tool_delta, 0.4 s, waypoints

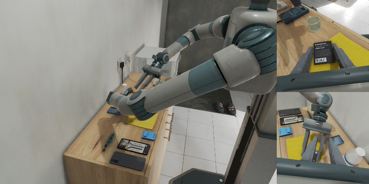R 23 558 1099, -58 57 -58, -71 0 70, 34. L 48 702 1065, 63 60 49, 61 0 -79, 62. Base. Camera 726, 2 47 88, 100 -3 0

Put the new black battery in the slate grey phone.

R500500500 L515504485503501499495 B500500500
